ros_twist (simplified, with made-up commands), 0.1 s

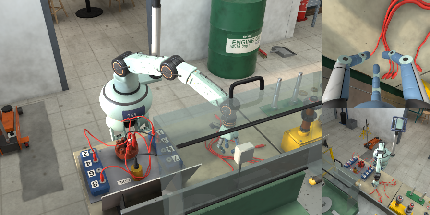R 620 314 96, 9 0 -100, -10 100 -1, 33, tips 0 -24 146, 21 12 146, -21 12 147. Base. Camera 1617 -423 1280, -74 29 -60, 38 92 -3

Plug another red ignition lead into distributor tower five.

twist: {linear: {x: 0.000, y: 0.000, z: 0.000}, angular: {x: 0.00, y: 0.00, z: 0.00}}
gripper: {position: 0.032}
thumb: {thumb_x: 0.000, thumb_y: 0.000, thumb_z: 0.000}
index: {index_x: 0.000, index_y: 0.000, index_z: 0.000}
middle: {middle_x: 0.000, middle_y: 0.000, middle_z: 0.000}
cmd_vel: {linear: {x: 0.000, y: 0.000}, angular: {z: 0.00}}
